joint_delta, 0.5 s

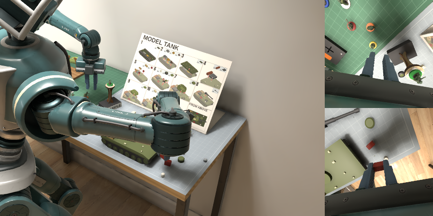R joints 103 53 -118 119 -93 71 53, 392 -222 78, 2 -1 -100, 19 -98 1, 21. L joints 95 70 -106 134 -96 81 -57, 317 258 93, -1 0 -100, 86 -51 -1, 19. Torso joints 372. Base. Camera -118 -1010 888, 44 71 -56, 87 -48 7

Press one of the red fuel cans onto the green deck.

R500324534591500499616494 L501500501500502501500500 T499 B500500500
